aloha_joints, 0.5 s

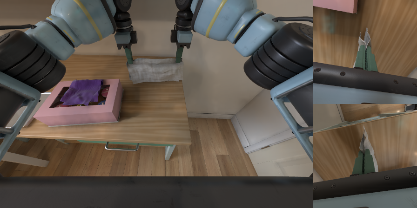R joints 129 6 -82 41 90 -101 -54, 663 -100 149, 1 1 -100, -100 0 -1, 2. L joints 126 8 -76 44 85 -104 -54, 661 120 145, -1 -2 -100, 100 1 -1, 2. Torso joints 368. Base. Head 0 52. Camera 203 0 402, 62 0 -79, 0 -100 0
[2.198, 0.145, -1.332, 0.760, 1.479, -1.821, -0.942, 0.02, 2.244, 0.097, -1.435, 0.715, 1.564, -1.771, -0.941, 0.02, 0.368, 0.000, 0.000, 0.000, 0.000, 0.908]

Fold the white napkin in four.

[2.136, 0.266, -1.326, 1.048, 1.456, -1.779, -0.789, 0.01, 2.194, 0.232, -1.429, 1.034, 1.536, -1.712, -0.766, 0.01, 0.368, 0.000, 0.000, 0.000, -0.001, 0.908]
